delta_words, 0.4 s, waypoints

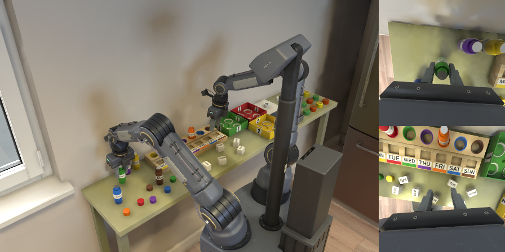R 100 891 1429, -13 99 9, 58 0 82, 42. L -318 988 1214, -11 99 12, 76 1 65, 32. Camera 1053, -1 53 85, 100 2 0

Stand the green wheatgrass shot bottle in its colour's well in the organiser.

R right 1 tipaway 0 L right 109 up 62 away 71 cw 1 close 3
